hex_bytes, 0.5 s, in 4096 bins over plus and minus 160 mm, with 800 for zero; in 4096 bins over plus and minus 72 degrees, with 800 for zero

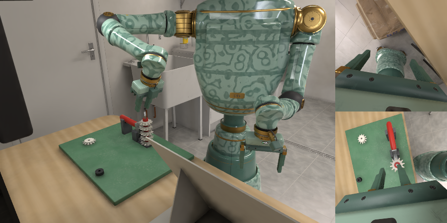R -107 341 845, -29 90 31, 74 1 67, 34. L 297 508 681, 0 100 0, -97 0 23, 110. Camera 538, -1 40 92, 100 4 0

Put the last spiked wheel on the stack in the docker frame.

AA74ECBB07D57FB84E7C2800800800800800800000
